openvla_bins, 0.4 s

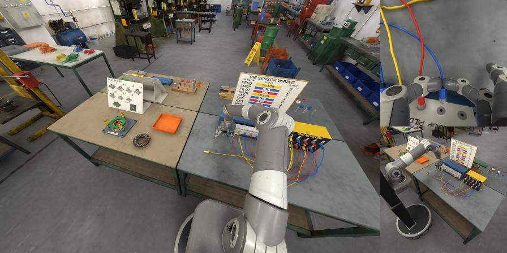R 313 79 1062, 18 67 72, -94 -9 32, 1, tips 0 -15 158, 30 94 177, 0 9 160, -30 94 177. Base. Camera 889, 0 -67 -74

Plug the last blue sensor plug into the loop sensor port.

132 121 131 128 130 131 0 128 128 128 128 128 128 128 128 128 128 128 128 128 128 128
